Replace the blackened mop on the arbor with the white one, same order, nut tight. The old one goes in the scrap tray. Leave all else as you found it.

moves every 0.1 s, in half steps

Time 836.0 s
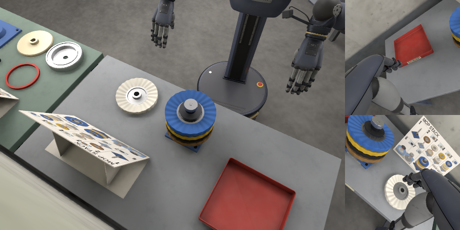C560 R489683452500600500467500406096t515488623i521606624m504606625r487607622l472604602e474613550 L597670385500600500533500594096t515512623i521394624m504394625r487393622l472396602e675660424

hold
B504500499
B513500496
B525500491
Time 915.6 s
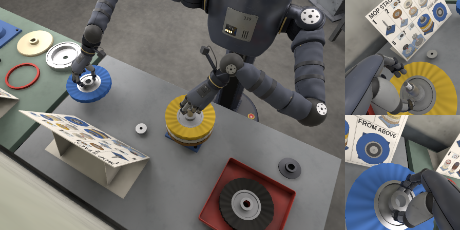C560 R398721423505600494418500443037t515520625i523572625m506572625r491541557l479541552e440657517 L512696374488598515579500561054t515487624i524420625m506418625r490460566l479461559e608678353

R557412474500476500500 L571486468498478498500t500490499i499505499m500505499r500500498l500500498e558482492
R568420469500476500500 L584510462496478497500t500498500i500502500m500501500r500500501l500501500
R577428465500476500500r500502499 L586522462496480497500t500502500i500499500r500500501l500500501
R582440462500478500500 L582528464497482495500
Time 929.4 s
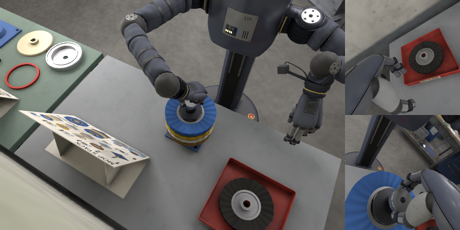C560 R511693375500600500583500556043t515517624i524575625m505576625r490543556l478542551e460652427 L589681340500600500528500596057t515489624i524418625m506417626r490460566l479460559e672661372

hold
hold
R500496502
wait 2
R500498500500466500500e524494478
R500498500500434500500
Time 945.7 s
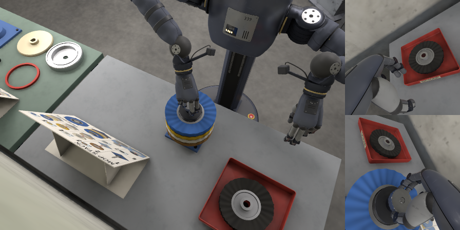C560 R511697374500600501516501401043t515517624i524575625m506576625r490542556l478542551e458612451 L589681339500600500528500596057t515489624i524418625m506417626r490460566l479460559e672661372

R500502502498578502500
R502502502500592502500
R502502500502604502500
R502502500502608502500
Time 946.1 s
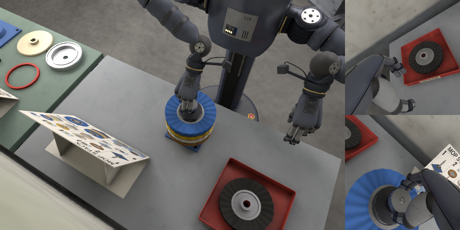C560 R511697374501600500459500409043t516517624i524575625m506575625r490542556l478542551e466612440 L589681340500600500528500596057t515489624i524418625m506417626r490460566l479460559e671661372

R502502500500610502500e566512426
R500502500500610502500
R500502500502608500500
R502502500502608500500
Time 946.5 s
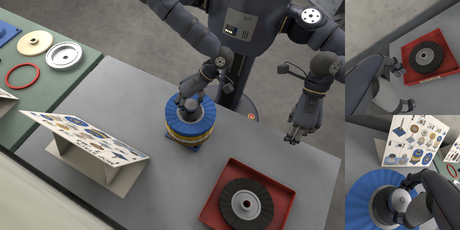C560 R511697374501600499405501469043t516517624i524575625m506575625r490542556l478542551e479615427 L589681340500600500528500596057t515489624i524418625m506417626r490460566l479460559e671661372

R502502500502610502500t502523495i499489498m499487497e558516458
R502502500502610500500t500505500i500497500m500497500e542528461
R502502500502596500500t500499500i500501500m500501500e514544468
R500502500502552500500t500498500i500502500m500502500
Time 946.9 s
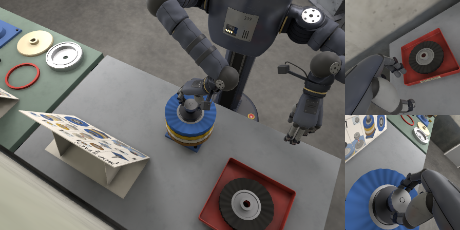C560 R511697374500600500412500548045t516516625i524576625m506577626r490542556l478542551e487622419 L589681340500600500528500596057t515489624i524418625m506417626r490460566l479460559e672661372

R500502500500516500500t500497500i499503500m500503500
Rt500494500i500505500m500504500r500500501l500500501
Rt500494500i500507500m500506500r500500503l500498504
Rt500497500i500504500m500504500r500499503l500499503
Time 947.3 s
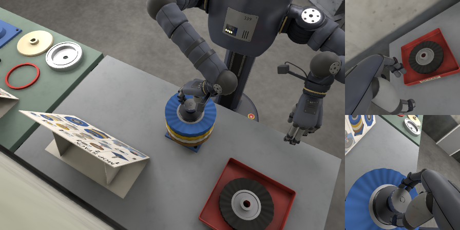C560 R511697374500600500421500561055t515511625i524581625m506581626r490542557l478542552e487623418 L589681340500600500528500596057t515489624i524418625m506417626r490460566l479460559e672661372

R498500500502486500500r500498507l501498505
R498500500500444500500r500499505l500500503
R500500500500408500500t500501500r500499504l500500503
R502498502500394500500r500500502l500500502
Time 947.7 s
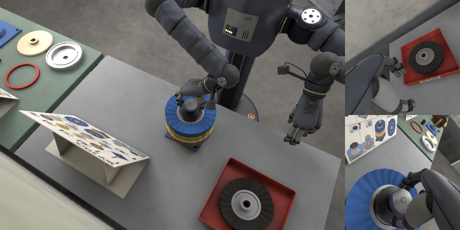C560 R511697374500600500403500526059t515509625i524584625m506584626r490540564l478540557e484620421 L589681339500600500528500596057t515489624i524418625m506417626r490460566l479460559e672661372

R500498502500392500500r500500502e456472543
R500498502498392500500
R500500502498392500500l501500501
R500500500500392500500e428498562
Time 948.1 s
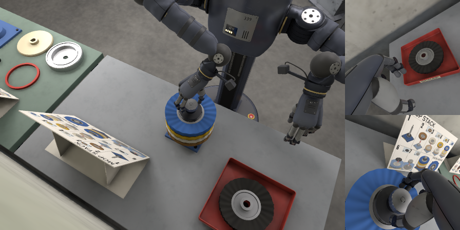C560 R511697374500600500411500455059t515510625i524584625m506584626r490540566l478540559e472617431 L589681340500600500528500596057t515489624i524418625m506417626r490460566l479460559e672661372

R500500500500392500500
R500498502500392500500e422520574
R498500502500398498500
R496500499500410498500e449520560
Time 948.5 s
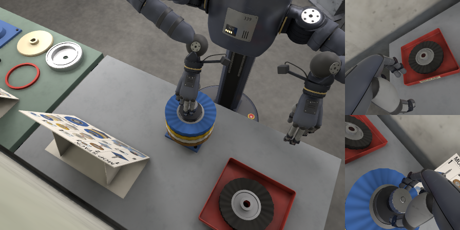C560 R512697375499600501482501402059t515510625i524584625m506584626r490540566l479540559e456620446 L589681340500600500528500596057t515489624i524418625m506417626r490460566l479460559e672661372

R498500500500418498500e468510545
R500500500500424498500
R498500498498432498500
R497500495498436498500e470556511
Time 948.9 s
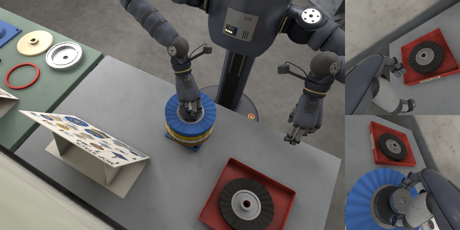C560 R512697375499600500540500408059t515510625i524584625m506584626r490540566l479540559e449624453 L589681340500600500528500596057t515489624i524418625m506417626r490460566l479460559e672661372

R496500497500434498500
R498500500500430500500
R500500500500428500500
R500500500500424500500
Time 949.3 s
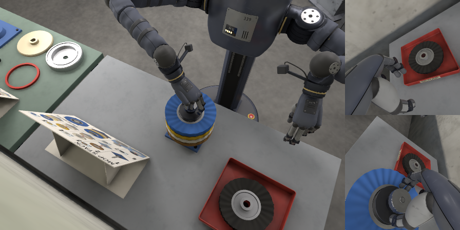C560 R511697374500600500580500440059t515510625i524584625m506584626r490540566l479540559e445639451 L589681340500600500528500596057t515489624i524418625m506417626r490460566l479460559e671661372

R500500500500414500500
R500502500500402500500e530542434
R500502498500394500500
R500500498500392500500e557518419
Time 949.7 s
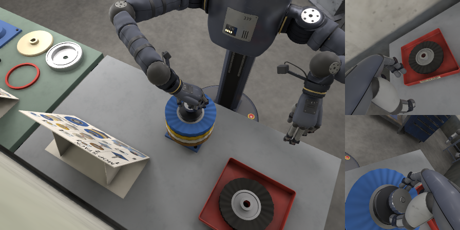C560 R511697375500600500600500498059t515510625i524584625m506584626r490540566l479540559e451649438 L589681340500600500528500596057t515489624i524418625m506417626r490460566l479460559e672661372

R502502500500390502500
R502500500500390502500t500504500i500496500m500495500e572504425
R500500500500390502500t500505500i500495500
R500500500499398504500i500495500m500494500e568482447
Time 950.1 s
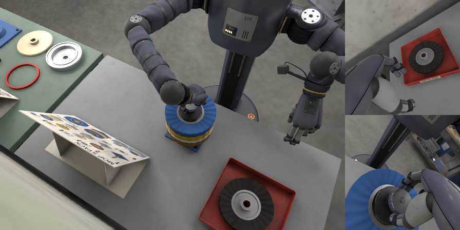C560 R511697374502600500561499579052t516513625i524581625m506580626r490540566l479540559e466651423 L589681340500600500528500596057t515489624i524418625m506417626r490460566l479460559e671661372

R500500500501438504500t499504500i500495500m500494500
R498498500501478504500t499499500i500495500m500494500
Ri500495500m500494500
Rt500506500i500498500m500497499
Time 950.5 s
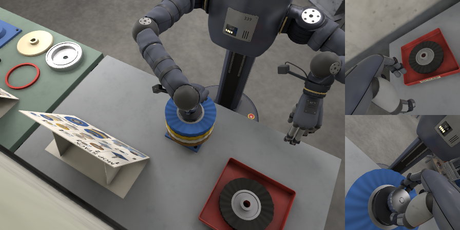C560 R512697375501600501536499593048t515513625i524576626m506575626r490540566l479540559e471649419 L589681340500600500528500596057t515489624i524418625m506417626r490460566l479460559e671661372

R498500500500508502500t501520497i499492499m500491497r500500498l500500498
R498502498500546502500t503532492i498486497m500485494r500500497e471498523
R498502500498588502500t504534491i498483496m500483494l500500497
R498500502498606502500t503535490i498481495m499480493r500500497e431498559
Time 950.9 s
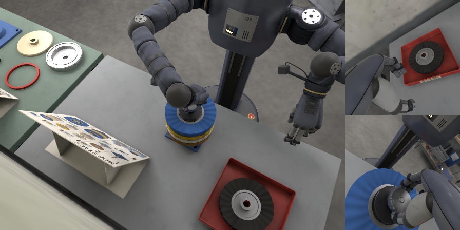C560 R512697374500600500566500576043t515516624i524575625m506574625r490540563l479540557e465649423 L589681339500600500528500596057t515489624i524418625m506417626r490460566l479460559e672661372

R496500501500608500500r500500497l501501498
R496500501500608498500t504535490r500500497l501501498e431490577
R498500502498610500500t505535490r500500497l500501498
R498500502498610500500e449468582
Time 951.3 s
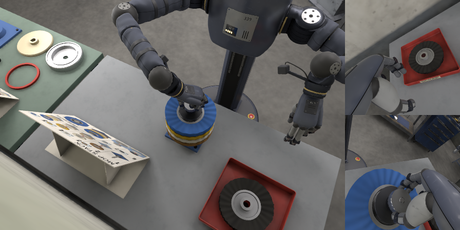C560 R511697374499600500600501503043t514516624i524574625m505574625r491540560l479541554e451647439 L589681339500600500528500596057t515489624i524418625m506417626r490460566l479460559e672661372

R498500502498606500500r500501497l500500498
R498500502500594500500e484434558
R500500502498582498500l500501498
R499500504498574500500t505535490m500481494r499501499e515416529
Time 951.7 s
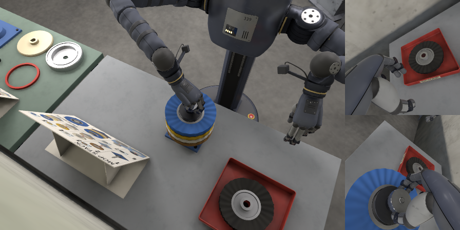C560 R511697374500600500577500436043t514516625i524574625m505574625r491541557l479541552e446634451 L589681340500600500528500596057t515489624i524418625m506417626r490460566l479460559e671661372

R499500504500566500500
R499500504500562500500
R501500504500560500500r500501499e537436496
R501502504502562502500e518476489
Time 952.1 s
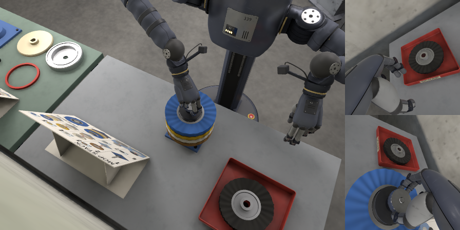C560 R511697374501600500538500408043t514516624i524575625m505574626r490542556l478542551e453618453 L589681339500600500528500596057t515489624i524418625m506417626r490460566l479460559e671661372

R501502504502568502500e502514478
R501502504500574502500e502530466
R502502502500586502500
R502502502500600500500
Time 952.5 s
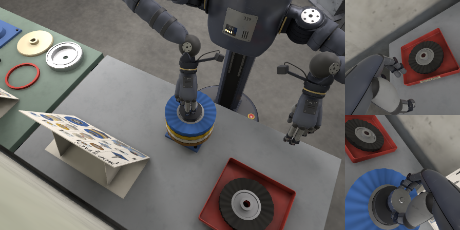C560 R511697374501600500482501402043t515516625i524575625m506574626r490542556l478542551e455621446 L589681340500600500528500596057t515489624i524418625m506417626r490460566l479460559e672661372

R504502503500606502500e572476427
R504502503500608502500
R502502500502608502500e582490429
R502502500502608500500
